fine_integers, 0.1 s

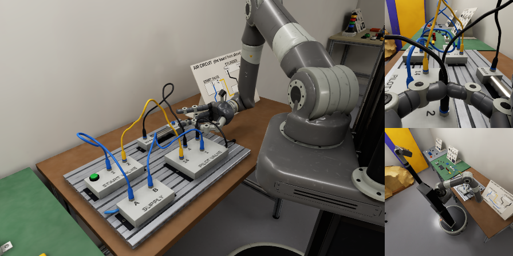R 434 -168 110, 45 88 -11, 89 -46 0, 0, tips 0 -15 159, 30 103 173, 0 5 162, -30 94 176. Base. Camera 118 617 590, 34 -80 -50, -92 -39 -1
43354,-16780,11012,-16507,-10080,-14713,0,0,-1470,15907,3034,10285,17346,0,507,16176,-3034,9442,17625,0,0,0

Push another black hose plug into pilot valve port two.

43377,-16781,10755,-16499,-10086,-14710,0,0,19,14894,3034,10835,16996,0,-1695,14469,-3034,9692,17524,12,0,1
